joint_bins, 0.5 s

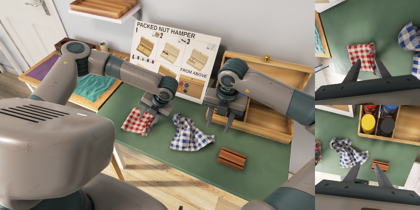R joints 86 43 -78 119 -88 99 -101, 525 -200 918, 0 0 -100, -8 -100 0, 56. L joints 93 16 -107 104 87 -98 85, 542 108 817, 2 41 -91, -6 -91 -41, 52. Torso joints 623. Base. Camera 28 -169 1569, 61 26 -75, 33 -94 -5

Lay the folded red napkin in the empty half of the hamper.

124 81 121 112 118 127 157 111 145 158 152 146 148 132 114 104 129 128 128 128
